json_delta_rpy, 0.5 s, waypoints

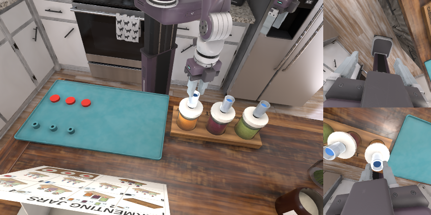R 414 -316 210, 1 0 -100, -33 -94 0, 30. L 385 152 299, 0 0 -100, 0 -100 0, 94. Base. Camera 664 -715 641, -46 45 -76, 63 77 8

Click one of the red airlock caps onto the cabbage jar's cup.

{"right": {"position": {"x": -2.8, "y": -3.2, "z": 6.6}, "rotation": {"roll": 0.0, "pitch": 0.1, "yaw": -0.5}, "grip": 0.61}, "left": {"position": {"x": 0.2, "y": 0.0, "z": -0.1}}, "base": {"forward": -0.1, "left": -0.1, "turn_left": 0.0}}
